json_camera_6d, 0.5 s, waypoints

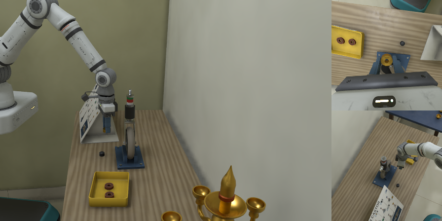R -253 76 1412, -5 93 35, -39 -34 86, 32. Camera 767, 6 -93 -36
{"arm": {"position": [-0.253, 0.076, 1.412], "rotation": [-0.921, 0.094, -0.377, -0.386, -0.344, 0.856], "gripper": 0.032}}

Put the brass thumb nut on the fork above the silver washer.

{"arm": {"position": [-0.199, -0.067, 1.405], "rotation": [-0.994, -0.015, -0.105, -0.093, -0.357, 0.929], "gripper": 0.000}}
